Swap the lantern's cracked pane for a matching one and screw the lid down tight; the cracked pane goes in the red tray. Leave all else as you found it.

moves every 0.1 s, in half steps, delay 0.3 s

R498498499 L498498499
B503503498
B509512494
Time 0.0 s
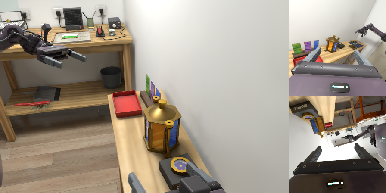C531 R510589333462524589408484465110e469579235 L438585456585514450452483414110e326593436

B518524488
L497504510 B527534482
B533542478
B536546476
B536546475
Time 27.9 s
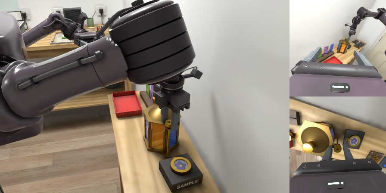C531 R521613399500600500556500417035e505525329 L459585496577513438440483422110e346593492

R500500496500492500500
R500500496500454500500e496488505
R500500496500412500500
R500500496500392500500
R500500496500390500500e492480507
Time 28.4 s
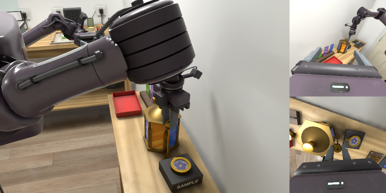C531 R521613399500600500558500418025e505525329 L459585496577513438440483422110e346593492

R500500496500390500500
R500500496500388500500
R498500495500388500500e489480508
R498500495500390500500e495492506
R498500495500390500500
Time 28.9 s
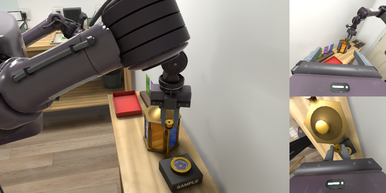C531 R521613399500600500600500499025e503520330 L459585496577513438440483422110e346593492

R498500495500390500500e503502504
R498500495500388500500
R500500496500388500500e501500507
R500500496500390500500e504506506
R500500496500390500500
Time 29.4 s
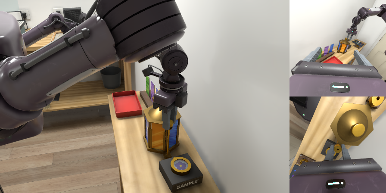C531 R520613399500600501551500586025e501518330 L459585496577513438440483422110e346593492

R498500495500390500500e502504505
R498500495500390500500
R498500495500388500500
R498500495500388500500e502500505
R500500496500390500500
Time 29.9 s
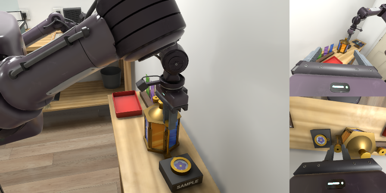C531 R520613399499600500451500587025e501518331 L459585496577513438440483422110e346593492

R500500496500390500500e505504504
R500500496500388500500
R500500496500388500500e503504504
R500500496500390500500
R500500496500390500500
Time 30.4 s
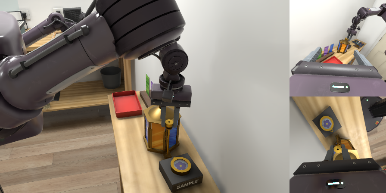C531 R520613399500600500400500502025e501517331 L459585496577513438440483422110e346593492

R500500496500390500500
R500500496500398500511
R500500496501436498500
R500500496500476500500
hold
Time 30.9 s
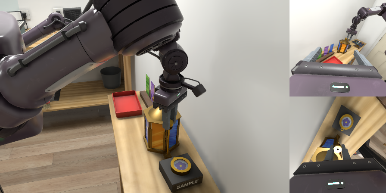C531 R521613399500600500448500414025e500515332 L459585496577513438440483422110e346593492

R499498497
R496498498501500498500
hold
hold
hold
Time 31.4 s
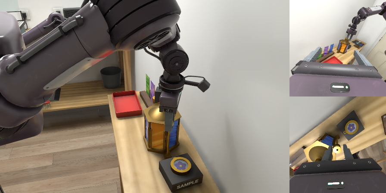C531 R521613399500600499475499403036e499514333 L460585496577514438440483422110e346593492

hold
R499500497500546500500
R499498497500592500500
R499498497500610500500
R499500497500610500500
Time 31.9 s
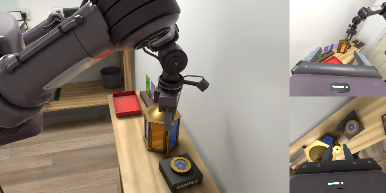C531 R520613399501600500471500404036e499514332 L459585496577513438440483422110e346593492

R499500497500610500500
R499500497500612500500
R499498497501610498500e508516497
R499498497501610498500
R497500496500610500500
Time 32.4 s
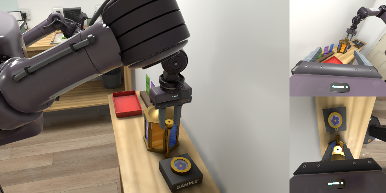C531 R520613399500600499403499476036e503520331 L459585496577513438440483422110e346593492

R499500497500612500500e504506502
R501500498500610500500e498494504
R499498497501610498500
R497498496501612498500e499498502
R499500497500610500500
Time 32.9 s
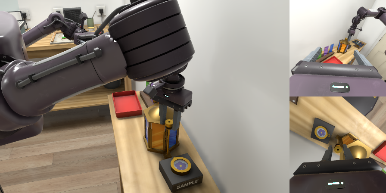C531 R521613399499600499430500572036e504524329 L459585496577513438440483422110e346593492

R499498497500610500500e504506502
R499500497500612500500e499498502
R499498497501610498500e498496504
R498498499500610500500e501502503
R499500497502610501500e500498504
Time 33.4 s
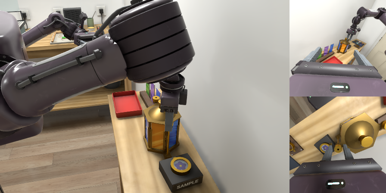C531 R520613399500600500527500596036e505524329 L459585496577513438440483422110e346593492

R499500497500610500500
R499498497500612500500e504506502
R499500497500610500500e498496504
R499498497500610500500
R497498496500610500500e500498504
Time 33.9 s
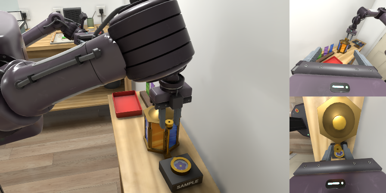C531 R520613399500600500597500525036e504524329 L459585496577513438440483422110e346593492

R499500497500612500500e498494504
R499498497501604498500
R499500497500564500500
R499500497
hold
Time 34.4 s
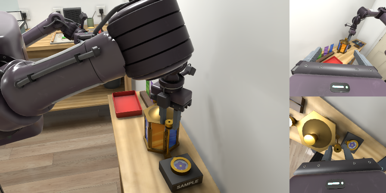C531 R521613399500600500570500429036e504523329 L459585496577513438440483422110e346593492

R497498496500500500465
hold
hold
hold
hold
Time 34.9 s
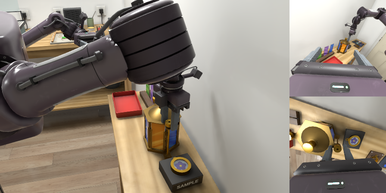C531 R520613399500600500556500417036e505525329 L459585496577513438440483422110e346593492

hold
R500500496501492498500
R502500496501454498500e496488505
R500500496500412500500
R499500497500394500500
R499500497500390500500e491480509
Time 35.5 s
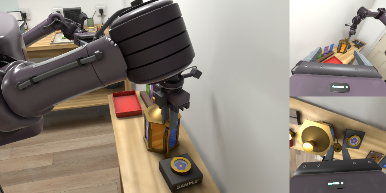C531 R520613399500600500558500418025e505525329 L459585496577513438440483422110e346593492

R499500497500388500500
R499500497500388500500
R499500497500390500500e490482511
R499500497500390500500e497492507
R497500496500388500500
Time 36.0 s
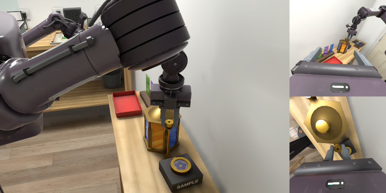C531 R521613399500600500600500499025e502520330 L459585496577513438440483422110e346593492

R497500496500388500500e503502504
R497500496500390500500
R497500496500390500500e501500507
R497500496500390500500e505508504
R497500496500390500500
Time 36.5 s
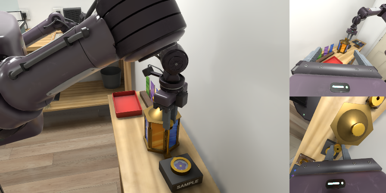C531 R521613399500600501551500586025e501517330 L459585496577513438440483422110e346593492

R497500496500390500500e504504506
R498500495498388499500
R498500495500388500500e498496508
R498500495500390500500e502504505
R498500495498390499500
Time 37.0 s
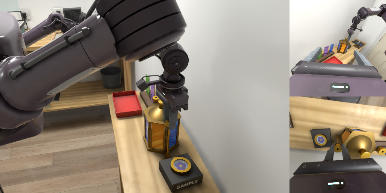C531 R521613399500600500451499587025e501517331 L459585496577513438440483422110e346593492

R498500495500390500500e505506504
R498500495500390500500
R499500493500390500500e502502505
R499500493500390500500e501502503
R501500494500390500500
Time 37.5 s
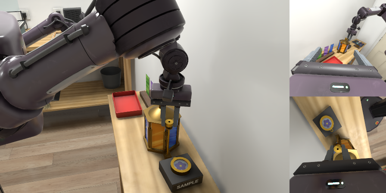C531 R520613400500600500400500501025e501517331 L459585496577513438440483422110e346593492

R501500494500390500500
R501500494500396500500
R500498496500430500500
R500494496498466499500
R500490496499478497500
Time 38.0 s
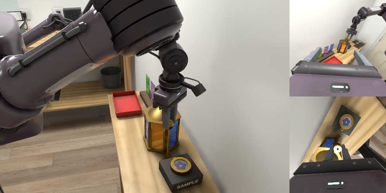C531 R520613399500600500449500414025e500515332 L459585496577513438440483422110e346593492

R500488496501478498500
R500488496500482500500
R499492497500486500500
hold
R499498497500498500500
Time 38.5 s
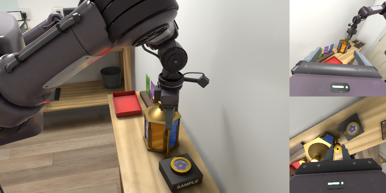C531 R520612399501600500488500401025e498513332 L459585496577513438440483422110e346593492

R499498497
hold
R497498496
R487490494500508500500
R476484491502518501500
R463486485502526501500
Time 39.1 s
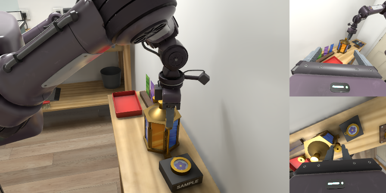C531 R521611399501600499495499400025e498512332 L459585496577513438440483422110e346593492

R456496481500532500500
R453516482500534500500
R456534486500536500500
R459548485502536501500
R460554485502536501500e524542492
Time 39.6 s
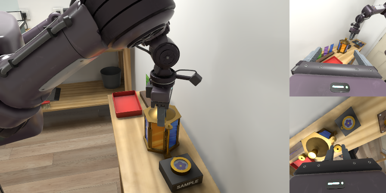C531 R513608396500600500477500403025e497512327 L459585496577513438440483422110e346593492

R461556484500534500500e527546495
R461558484500534500500e521538501
R463556485502534501500e515530505
R465552485502532501500
R470546488500528500500
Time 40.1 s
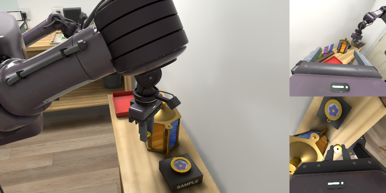C531 R502621393500600500446500416025e502521325 L459585496577513438440483422110e346593492

R475542488500524500500
R480542491500518500500
R486542493501514498500e515536511
R493538497e515542501
R499530497e511536501
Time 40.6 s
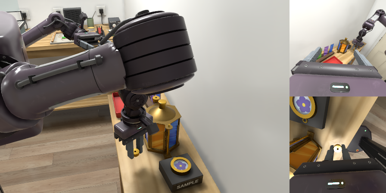C531 R494635390500600500424500435025e506528327 L459585496577513438440483422110e346593492

R499522497e507524503
R499514497500500500517e505518503
R499506497500502500500e503512499
hold
hold
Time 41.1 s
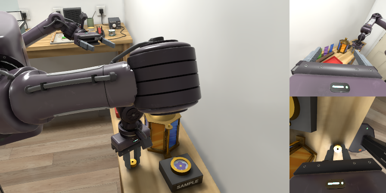C531 R492645389501600500420500440025e509537328 L459585496577514438440483422110e346593492

hold
hold
hold
hold
hold
